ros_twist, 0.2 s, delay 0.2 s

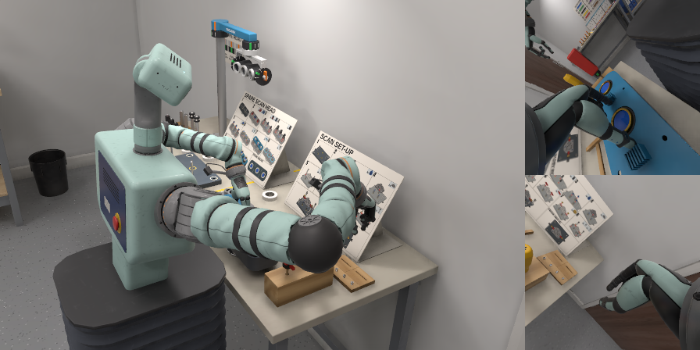R 440 -300 1083, 0 0 -100, 100 9 0, 8, tips 12 25 105, 13 53 106, 6 37 62. L 337 116 933, 0 -3 -100, -1 100 -3, 49, tips 14 2 106, 13 -83 106, 5 -37 62. Base. Camera -282 -1057 1746, 45 77 -46, 86 -50 1

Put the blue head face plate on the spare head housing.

right_twist: {linear: {x: 0.000, y: 0.000, z: 0.000}, angular: {x: 0.00, y: 0.00, z: 0.00}}
right_gripper: {position: 0.008}
right_thumb: {thumb_x: 0.000, thumb_y: 0.000, thumb_z: 0.000}
right_index: {index_x: 0.000, index_y: 0.000, index_z: 0.000}
right_middle: {middle_x: 0.000, middle_y: 0.000, middle_z: 0.000}
left_twist: {linear: {x: 0.002, y: -0.002, z: -0.025}, angular: {x: 0.00, y: 0.00, z: 0.00}}
left_gripper: {position: 0.080}
left_thumb: {thumb_x: -0.006, thumb_y: -0.006, thumb_z: -0.003}
left_index: {index_x: -0.001, index_y: -0.005, index_z: -0.007}
left_middle: {middle_x: 0.000, middle_y: 0.000, middle_z: 0.000}
cmd_vel: {linear: {x: 0.000, y: 0.000}, angular: {z: 0.00}}
